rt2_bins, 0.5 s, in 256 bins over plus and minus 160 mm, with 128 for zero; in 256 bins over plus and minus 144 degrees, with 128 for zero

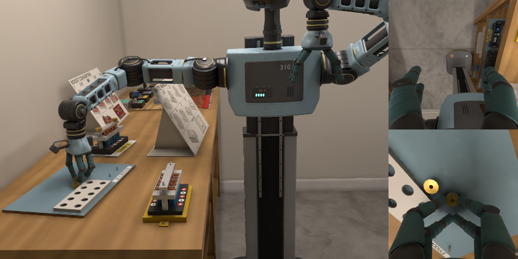R 304 -648 887, 0 0 -100, -67 -74 0, 18, tips 19 -18 130, 19 16 131, -19 5 126, -19 -6 127. L 308 101 1187, 0 0 -100, 0 -100 0, 112, tips 19 66 131, 19 -66 131, -19 -66 131, -19 66 131. Base. Camera 1532 -133 1390, -96 -10 -28, -9 99 -5

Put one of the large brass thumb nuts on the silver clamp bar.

0 140 184 193 128 128 154 248 128 127 129 128 131 130 128 131 130 128 125 130 128 128 128 128 128 128 0 128 128 128 128 128 128 128 128 128 128 128 128 128 128 128
